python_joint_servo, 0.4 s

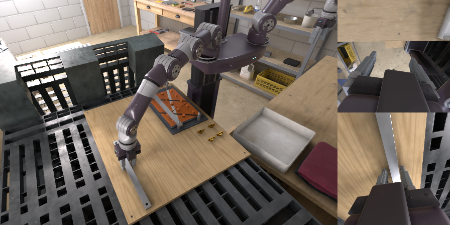R joints 68 92 -6 39 -4 46 -66, 277 -746 931, 0 -14 -99, 1 -99 14, 36. L joints 66 28 -12 121 1 43 -66, 219 508 1207, 0 0 -100, 0 -100 0, 94. Torso joints 895. Base. Camera 822 -844 1672, -66 37 -65, 50 87 -1
right.servo_j([1.188, 1.605, -0.099, 0.689, -0.069, 0.811, -1.153])
right.gripper.move(0.036)
left.servo_j([1.145, 0.489, -0.213, 2.117, 0.010, 0.750, -1.152])
left.gripper.move(0.094)
torso.move(0.895)
base.move(0.000, 0.000, 0.000)

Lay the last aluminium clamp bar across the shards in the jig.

right.servo_j([1.187, 1.618, -0.106, 0.672, -0.069, 0.826, -1.154])
right.gripper.move(0.000)
